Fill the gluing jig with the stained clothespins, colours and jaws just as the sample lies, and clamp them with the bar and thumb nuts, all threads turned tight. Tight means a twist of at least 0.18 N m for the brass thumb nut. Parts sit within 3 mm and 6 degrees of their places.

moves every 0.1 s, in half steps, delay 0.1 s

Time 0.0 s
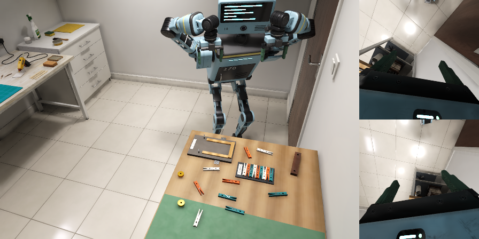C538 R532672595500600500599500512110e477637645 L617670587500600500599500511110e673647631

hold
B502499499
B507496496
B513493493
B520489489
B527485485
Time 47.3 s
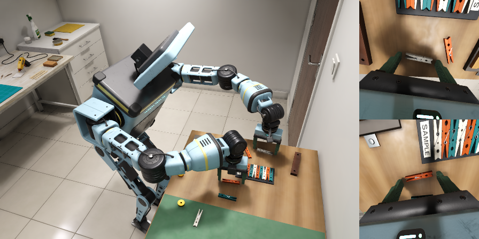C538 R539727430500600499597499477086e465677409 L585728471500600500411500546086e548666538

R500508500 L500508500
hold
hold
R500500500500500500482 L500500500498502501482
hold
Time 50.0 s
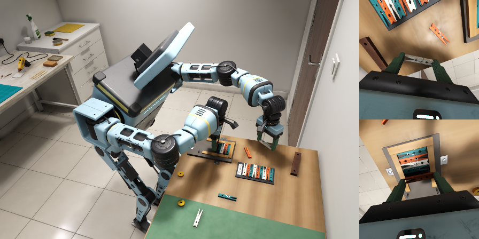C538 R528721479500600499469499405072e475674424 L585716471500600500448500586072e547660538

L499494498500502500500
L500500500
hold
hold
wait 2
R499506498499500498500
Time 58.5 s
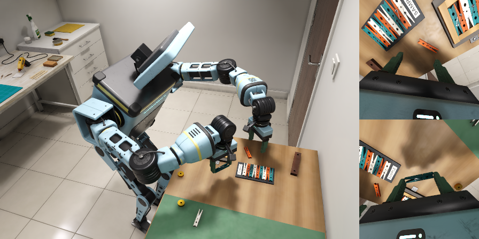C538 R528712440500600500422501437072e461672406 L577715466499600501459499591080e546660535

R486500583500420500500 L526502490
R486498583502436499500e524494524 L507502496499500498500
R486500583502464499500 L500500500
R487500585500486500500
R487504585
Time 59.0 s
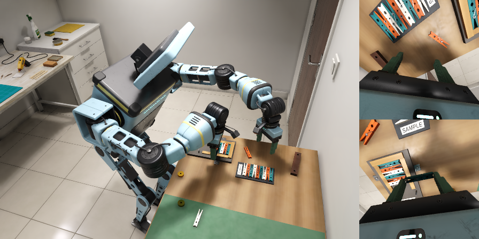C538 R525712462500600501468501405072e468671413 L582715465500600501458499591080e544661532

R486510581
R487524570
R491538557
R495538535
R499530513
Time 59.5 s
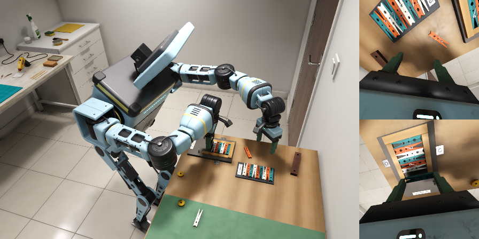C538 R521718481500600500469500405072e474674421 L582715465500600501458500591080e544661532

R500516500
hold
R500500500
hold
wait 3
R500506500
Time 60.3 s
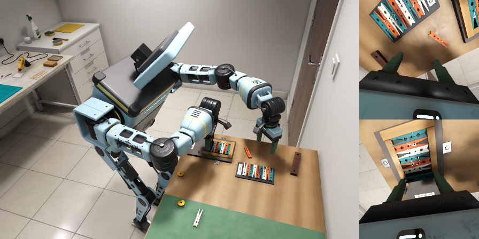C538 R522721482500600501469501405072e474675421 L582715465500600501458500591080e544661532

R501514502
R501516502
R500512500
R499508498
R501508498
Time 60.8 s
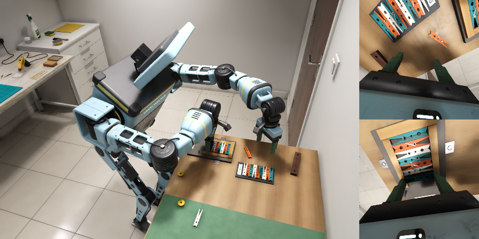C538 R522724482500600501469501405072e474677421 L582715465500600501458500591080e544661532

R504506499
R508504498
R506504498
R502504499
hold
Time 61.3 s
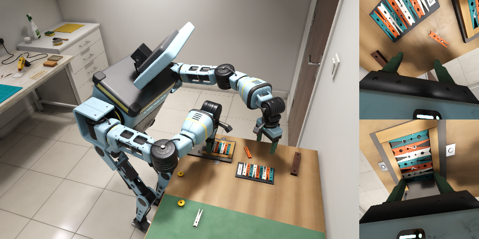C538 R523726481500600500469500405072e474678421 L582715465500600501458500591080e544661532

R500502500500500500510
R500502500500500500508
hold
hold
hold
hold
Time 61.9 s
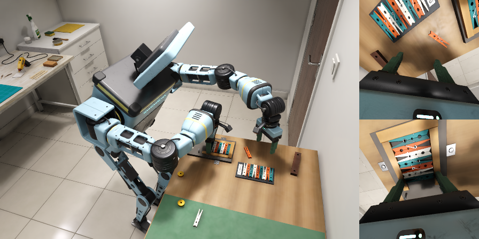C538 R523726482500600500469500405082e474678422 L582715465500600501458500591080e544661532

hold
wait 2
R499486498
R498468492500502500500 L498500501500502500520
R484452467500510500500 L489500505500506500500
R468450438500520500500 L474500510500514500500
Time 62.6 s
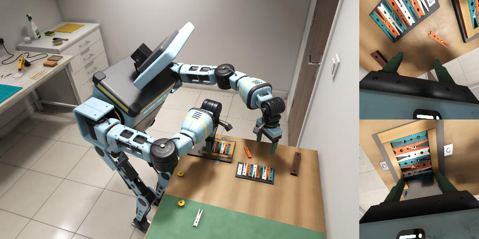C538 R522721480500600500468500405080e472675419 L582715465500600501459500591093e545661534

R455468417500524500500 L451502518500524500500
R452488412500520500500 L435510527500534500500e523480558
R462500432500512500500 L439532528500534500500
R477500457 L454550520501530502500
R490500480 L474552512501518502500
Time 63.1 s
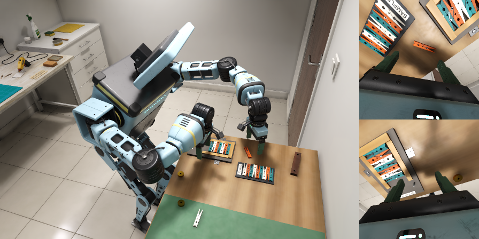C538 R512716461501600500453501412080e460673405 L569718470502600500481500598100e549658545

R498500492 L491536505501508502500
L499518502
hold
hold
hold
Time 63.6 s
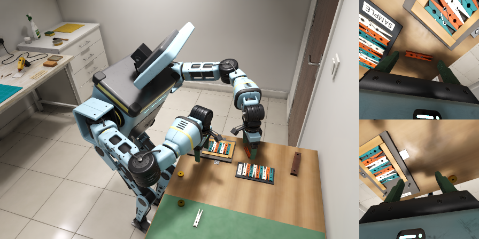C538 R511716459501600500453500412080e458674403 L566726472500600501490499599100e551662547

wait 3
L499502498500500500486
L499506498498498499500
L499510498
L500512500500500500500
L500512500
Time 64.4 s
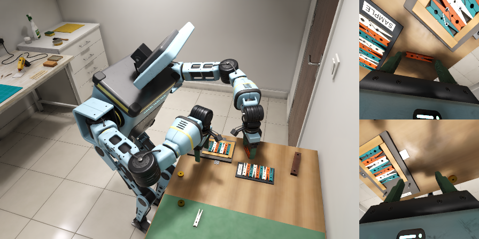C538 R511716459501600500453500412080e458674403 L566728471501600500489500599086e551662547

L500508500
L500504500
hold
L500500500500500500482
hold
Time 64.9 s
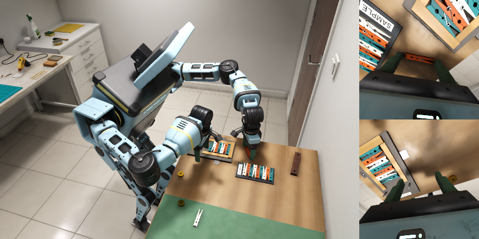C538 R511716459501600500453500412080e458674403 L566729471501600500489500599086e551663546

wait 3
L500500500500500500494
hold
hold
R497500482500500500520 L500492500
R495500460 L498480501500496500500
R491502426500498500500 L492464502500480500500
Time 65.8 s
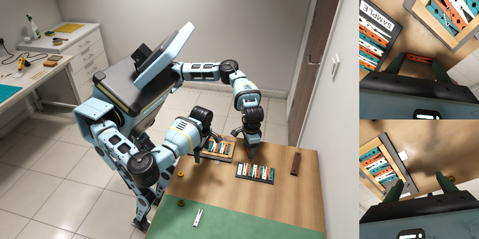C538 R510716455501600500453500412099e456674401 L566727471501600500488500599072e551662547

R489502397500496500500 L485452504500458500500
R487500383500494500500 L471454506500432500500
R484500380500492500500 L457464510501412502500e495460512
R485502382500492500500e437496468 L449476512501404502500e491452513
R485500384500492500500 L448482513500402500500e491456513
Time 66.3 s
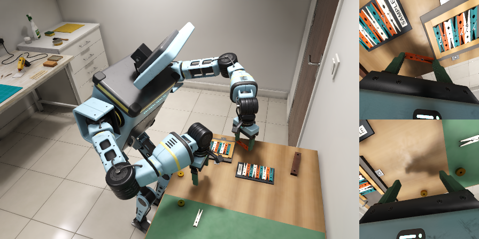C538 R507716424500600500458501409100e438674391 L557717473501600500430501571072e550652550

R488500385500494500500 L446492514500402500500e493466510
R488502385498494501500 L446498514501402502500e492470509
R488514391498492501500 L444500514501402502500
R488530401 L444500514500404500500
R489542420500496500500 L443500512500404500500
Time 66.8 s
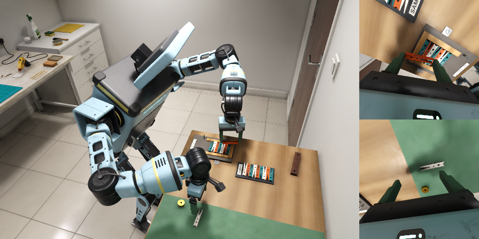C538 R504719394500600501464501407100e427675387 L542716477501600500401501488072e547643552

R495540454 L444500514501402502500
R499534482 L444502514501402502500e482464497
R499520498 L444506514500402500500e477460492
L444510514500406500500e478466490
R500500500 L448518513500426500500e493494491
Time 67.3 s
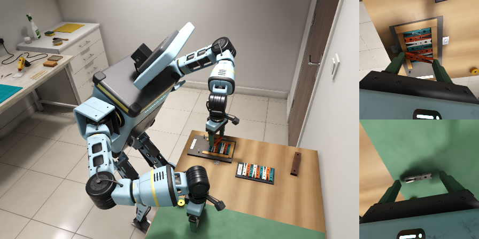C538 R503726388500600501465501406100e426678386 L526717480501600500448500415072e543634551

L455526511500452500500e508520491
L473528508501476502500e512528492
L488520503
L496512501
L498504501500500500500
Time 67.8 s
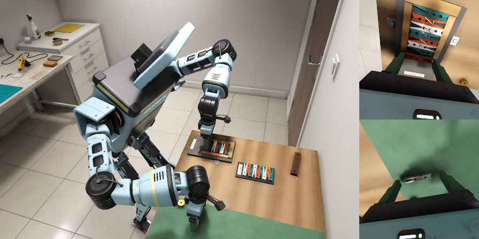C538 R503726388500600500465500406100e426678386 L520723482500600500468500405072e544638550

hold
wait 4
R495500505500502500486 L496506499
R493502510 L492510500
R496506507500502500500 L492512502
R499510502 L498510501
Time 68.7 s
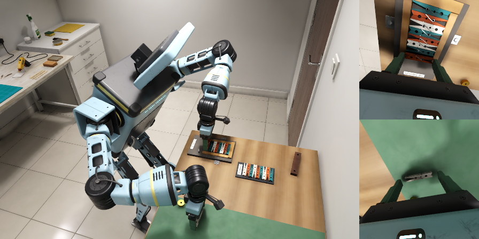C538 R502726389500600500464500407086e425679386 L519724482500600500468500405072e544639549

R500512500 L502510499
R500510500 L502508499
L504506499
L508502498
L508502498
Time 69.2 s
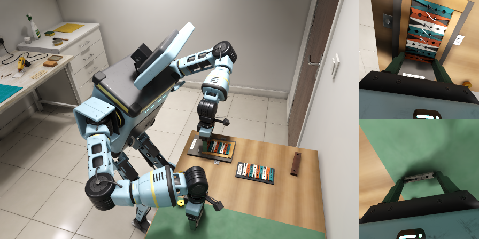C538 R502728390500600500464500407086e425680386 L519726482500600500468500405072e544640548

L504506499
hold
hold
R501500498500500500482 L500506500500500500510
L500506500500500500508
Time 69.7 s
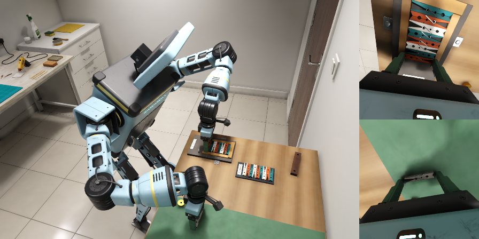C538 R502728390500600500464500407086e425679386 L520726482500600500468500405075e545640548

R500500500
hold
hold
R500500500500500500494
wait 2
R500484500 L500486500
R505464505500498500500 L507468504500494500500
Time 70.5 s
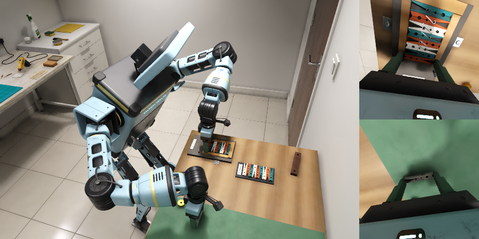C538 R502728390500600500464500407072e425679386 L520727482501600500468500405080e545640548

R526444526500490500500 L533452522500474500500
R548440553500482500500 L562448543500452500482
R570456576498474501500 L585464557500434500500e522512585
R579482588498470501500 L597486564500422500500e525528588
R579498596500468500500 L602498566501416502500e522538585
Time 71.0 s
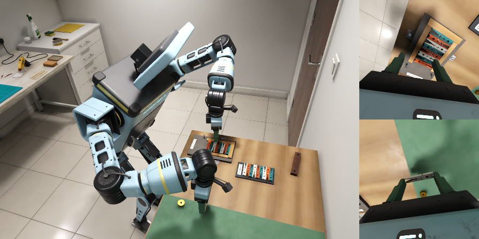C538 R513716402500600500478500402072e441674392 L535716491501600500508500400062e548639567

R571498602502466499500 L602498564500416500500e514532577
R557498611500466500500 L600500567502416499500
R542500617499468498500 L600500567502416499500e504528565
R526500621501468498500 L602500564500416500500e503530560
R514500623502468499500 L602500564499418498500
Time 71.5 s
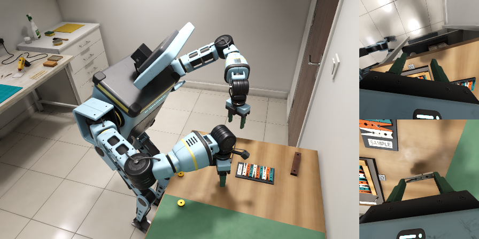C538 R529715432500600499509499400072e459674404 L562716510500600500577500437062e550648586

R505500619500472500500e546492545 L597498564501432498500
R500500610500480500500 L590500560502448499500
R499500584500488500500 L568500543500470500500
R501502554 L543500527500488500500
R501500525 L520500511
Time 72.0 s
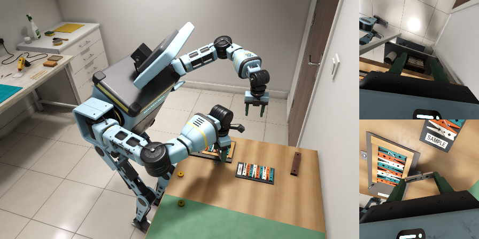C538 R530716460500600499529499404072e469673415 L585716525500600500598500481062e550651593

L505500503
hold
hold
hold
B499502497
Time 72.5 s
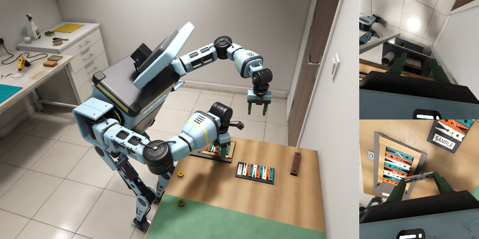C538 R530716461500600500529499404072e469673415 L587715526500600500598500481062e550651593

B499506493
B498510487
B497513482
B496516477
B496520472
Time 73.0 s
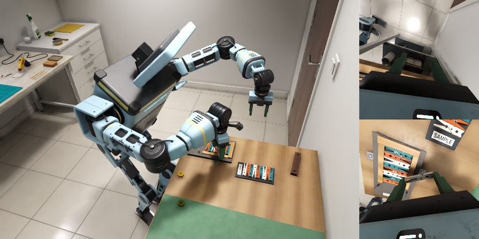C538 R528716461500600500523500403072e465673418 L588715522500600500597500476062e555651591

B495524467
B494527464
B494529460
B494531457
B493534453
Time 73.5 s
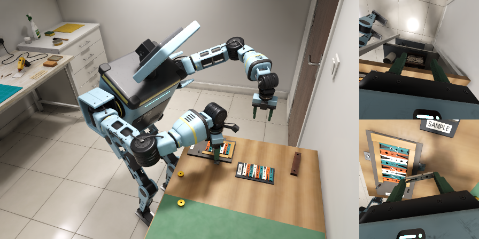C538 R524715461500600499511499401072e457673425 L591715514500600500593500464062e566651587

B493536451
B493537449
B493538448
B492538447
B492538447
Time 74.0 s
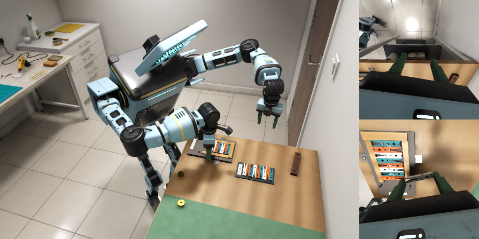C538 R518716461500600499492499400072e445673438 L594715501500600500585500447062e582651578

B493539447
B493539447
B493537448
B493535451
B493534453
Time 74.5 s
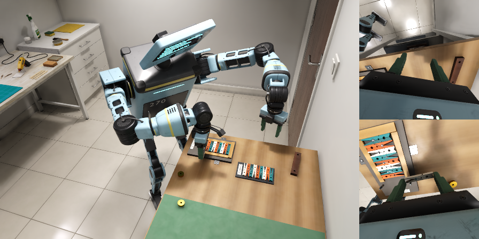C538 R511716463500600499470499404072e434673458 L593715485500600500571500430062e600651561

B493532456
B494530459
B495527463
B495524466
B495521471
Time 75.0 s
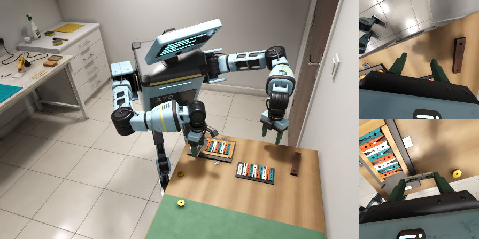C538 R506716465500600499457499410072e430673470 L591715475500600500560500420062e608651551

B496518476
B497514481
B498510485
B498507490
hold
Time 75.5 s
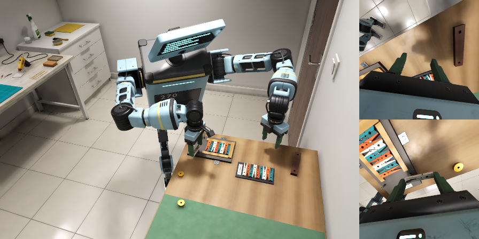C538 R504716466500600499450499413072e428673478 L590716470500600500554500416062e612651543

hold
hold
hold
hold
hold
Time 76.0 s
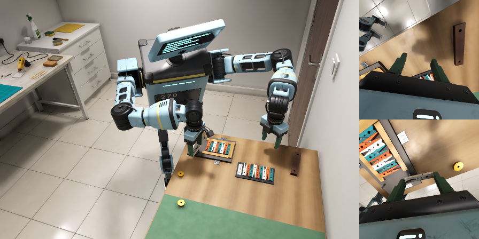C538 R504716467500600499450499413072e428673479 L589715470500600500554500416062e613651543

R509500509 L511500492
R520500522502498501500 L525502479500496500500
R539500538502486501500 L544502462500482500500
R554502553501476498500 L563500449500466500500
R558512557501474498500 L571504442500450500500
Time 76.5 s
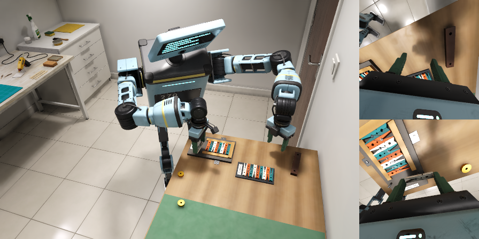C538 R512716474500600500459500409072e435673480 L599716463500600501565501424062e610652538

R552522552500478500500 L573510439498442499500
R534528534500486500500 L567526445498448499500
R517526515 L555540454498462499500
R504516505 L533542472498478499500
R499506502 L514534487
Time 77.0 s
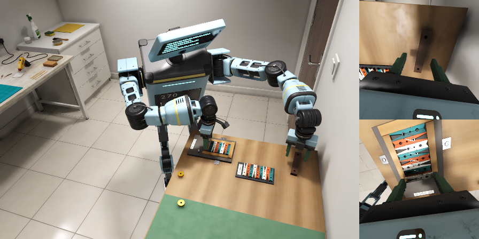C538 R520721482500600500469500405072e443675481 L614722451499600500589501454062e603659528

L505518496
hold
hold
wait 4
R492502503 L498504504502500501482
R484504505500498500500 L497508505
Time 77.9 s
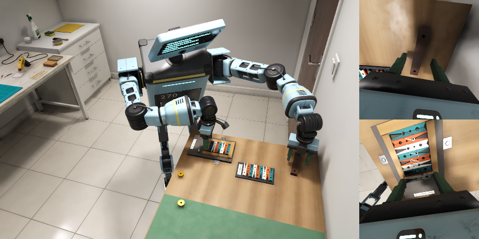C538 R519722483500600500469500405072e442676481 L615725450500600500589500455062e602662526

R481506506 L497512505
R483506507 L501512503501500498500
R489508503 L502512501
R496510500 L500508500
R500510500
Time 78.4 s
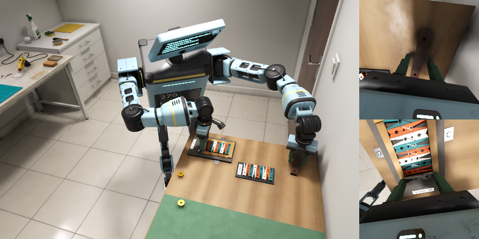C538 R515723484500600500470500405072e438677480 L614728451500600501589500455044e603662526

R502508501
R505506498 L500500500
R508502497
R505502498
R503504499
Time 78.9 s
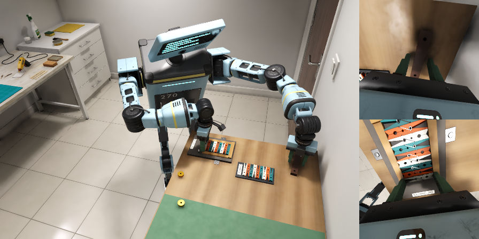C538 R516725484500600500470500405072e439678481 L614729451500600501589500455044e603663526

R500504500
hold
hold
R500504500500500500510 L500500500500500500470
R500504500500500500508
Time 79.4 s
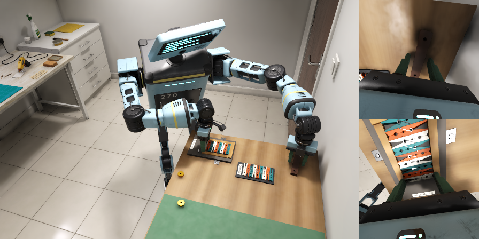C538 R516726483500600500470500405073e439678481 L614729451500600501589500455037e603663526

hold
hold
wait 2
R498482499 L498484499500502500500
R492462494501496498482 L496466500500508500500
R469446473501484498500 L474442507500530500500
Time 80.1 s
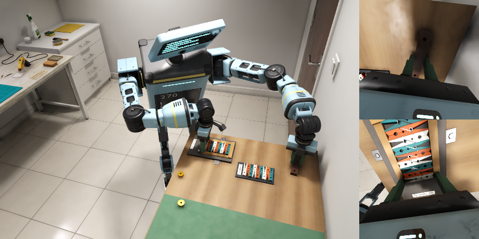C538 R516725483500600500469500405080e439677481 L614728451500600501589500455025e603662526

R443444450500474500500 L450430514500556500500
R419460431500464500500 L419444521500580500500e509454525
R405482419500458500500 L400472527502596501500
R400498414500456500500 L389490530502602501500
R400500414500456500500 L389496530501604503500
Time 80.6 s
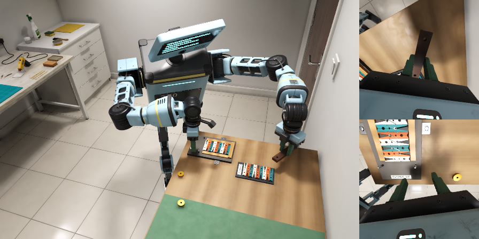C538 R497713467500600500500500400062e419672478 L595714456501600501541500409025e605652532

R402502415500456500500 L389500530501602503500
R402502415500454500500 L389500530499602502500
R400502414499454502500 L387500531500604500500e484490487
R400500414499456502500 L387500531500604500500e477490479
R400500414500456500500 L389500530502602501500e473494474
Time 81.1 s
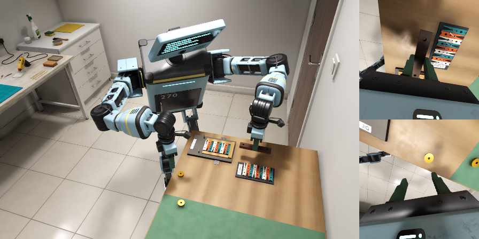C538 R470714443500600500540500408062e402673480 L564714464501600500447501415025e602650530

R402500415500456500500 L390502529501602503500e468498470
R405502419498460499500 L390502529501602503500e465500468
R413500425498468499500 L389500530499602502500e456500463
R435500443499482502500 L389500530500602500500e451504461
R459498465 L390500529500600500500e444502460
